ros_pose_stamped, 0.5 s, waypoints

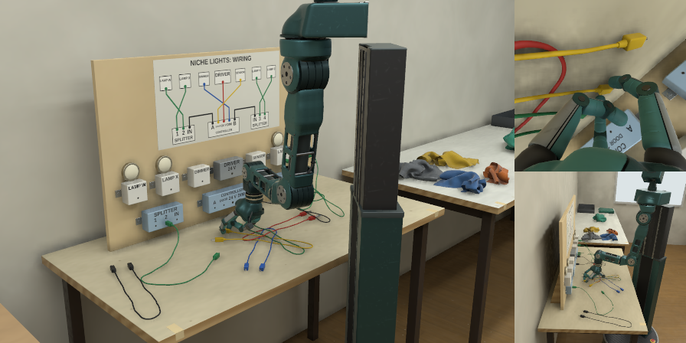R 315 -306 9, 60 -24 -77, 71 -28 64, 34, tips 0 30 107, 20 12 152, -20 12 152. Base. Camera 151 1479 735, 4 -96 -28, -100 -4 -1
pose: {position: {x: 0.3147, y: -0.3055, z: 0.0091}, orientation: {x: 0.779, y: 0.526, z: 0.190, w: 0.285}}
gripper: {position: 0.0345}
thumb: {thumb_x: 0.0000, thumb_y: 0.0296, thumb_z: 0.1067}
index: {index_x: 0.0203, index_y: 0.0117, index_z: 0.1519}
middle: {middle_x: -0.0204, middle_y: 0.0118, middle_z: 0.1524}
base: {forward: 0.0000, left: 0.0000, turn_left: 0.000}

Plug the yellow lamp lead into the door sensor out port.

pose: {position: {x: 0.3148, y: -0.3060, z: 0.0091}, orientation: {x: 0.779, y: 0.526, z: 0.190, w: 0.284}}
gripper: {position: 0.0069}
thumb: {thumb_x: 0.0000, thumb_y: 0.0297, thumb_z: 0.1067}
index: {index_x: -0.0049, index_y: -0.0029, index_z: 0.1402}
middle: {middle_x: 0.0055, middle_y: -0.0032, middle_z: 0.1394}
base: {forward: 0.0001, left: 0.0000, turn_left: 0.000}
